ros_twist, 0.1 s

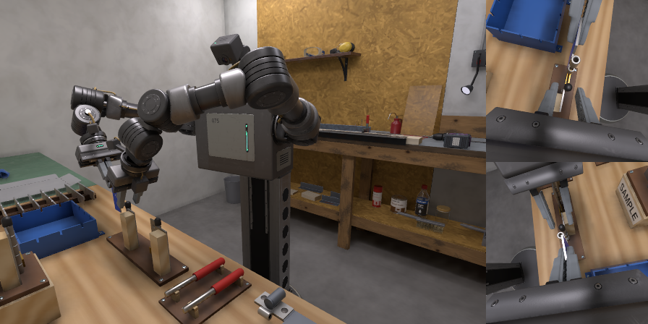R 544 -108 167, 9 60 -80, 99 -17 -1, 2. L 553 -25 133, -8 -53 -84, -99 17 -1, 32. Base. Camera 946 622 406, -79 -55 -25, -56 82 -3

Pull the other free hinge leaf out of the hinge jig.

right_twist: {linear: {x: 0.028, y: -0.006, z: 0.069}, angular: {x: 0.45, y: 0.69, z: -0.40}}
right_gripper: {position: 0.000}
left_twist: {linear: {x: 0.029, y: 0.066, z: 0.086}, angular: {x: -0.43, y: -0.59, z: -0.29}}
left_gripper: {position: 0.032}
cmd_vel: {linear: {x: 0.000, y: 0.000}, angular: {z: 0.00}}
